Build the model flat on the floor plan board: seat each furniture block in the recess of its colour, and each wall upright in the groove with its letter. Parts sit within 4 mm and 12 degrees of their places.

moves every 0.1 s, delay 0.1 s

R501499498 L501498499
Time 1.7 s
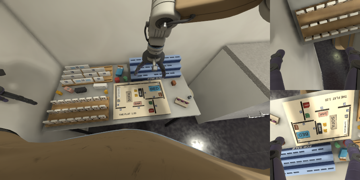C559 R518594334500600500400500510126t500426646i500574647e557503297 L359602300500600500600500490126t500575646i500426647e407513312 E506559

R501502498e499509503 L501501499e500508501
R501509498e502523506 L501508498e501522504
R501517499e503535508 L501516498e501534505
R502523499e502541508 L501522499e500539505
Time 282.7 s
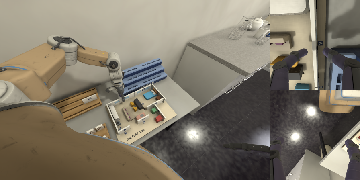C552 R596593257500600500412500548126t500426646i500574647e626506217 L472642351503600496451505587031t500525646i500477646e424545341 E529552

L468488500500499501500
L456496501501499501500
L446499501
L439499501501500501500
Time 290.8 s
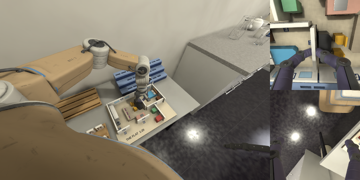C551 R596593257500600500412500548126t500426646i500574647e626506217 L510642343504600503413505451001t500507645i500489646e459548339 E529552

L497500499
L498501500
L499502500
L499503499e503499499
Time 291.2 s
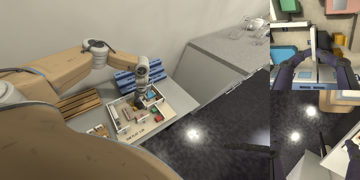C551 R596593257500600500412500548126t500426646i500574647e626506217 L509643344504600503413505451001t500507645i500489646e459549339 E529552

L499504499
L499504499
hold
hold
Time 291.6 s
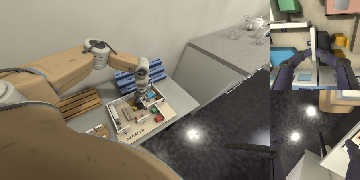C551 R596593257500600500412500548126t500426646i500574647e626506216 L509645343504600503413505451001t500507645i500489646e459549338 E529552

hold
Lt500482490i500530483
Lt500494497i500511495
Lt500501500i500499500
Lt500503500i500497500
Lt500505500i500495500
Lt500512500i500491500
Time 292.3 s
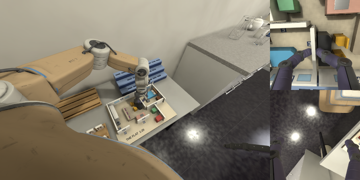C551 R596593257500600500412500548126t500426646i500574647e626506217 L509645343504600503413505451006t500510645i500487646e459549338 E529552

hold
Lt500507501i500496501
L499498499t500503501
L499491500
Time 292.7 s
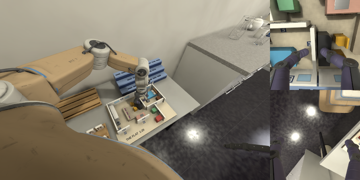C551 R596593257500600500412500548126t500426646i500574647e626506217 L509645343504600503413505451024t500520646i500479647e459549338 E529552

L498482499
L495467495
L490455489500502500500e488472507
L479455480499506501500e485460507
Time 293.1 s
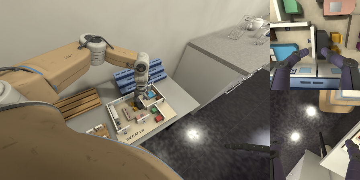C552 R596593257500600500412500548126t500426646i500574647e626506216 L508635342505600504413506452024t500521646i500480647e457545340 E529552

Re500500503 L470460470498509503500e484457504
L470468470498509504500e487461501
L473474474498508504500e490471499
L481480481498506503500e492480499
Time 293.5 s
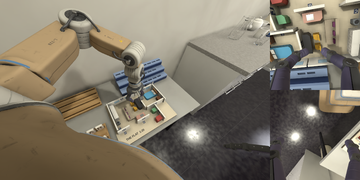C551 R596593257500600500412500548126t500426646i500574647e626506217 L497619331502600502407503463024t500521646i500480647e450528342 E529552

L488488489498504502500
L493494494
hold
L499499499
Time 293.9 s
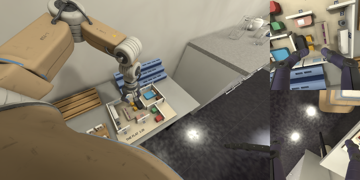C551 R596593257500600500412500548126t500426646i500574647e626506217 L493615327500600500406500467024t500521646i500480647e448522341 E529552

hold
hold
hold
hold
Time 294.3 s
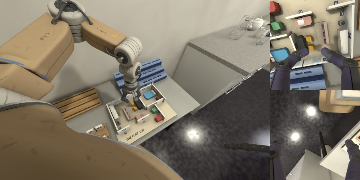C551 R596593257500600500412500548126t500426646i500574647e626506217 L493615327500600500406500467024t500521646i500480647e448522341 E529552

hold
hold
hold
hold
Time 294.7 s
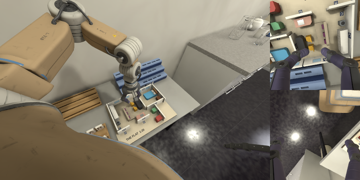C551 R596593257500600500412500548126t500426646i500574647e626506217 L493615327500600500406500467024t500521646i500480647e448522341 E529552

done
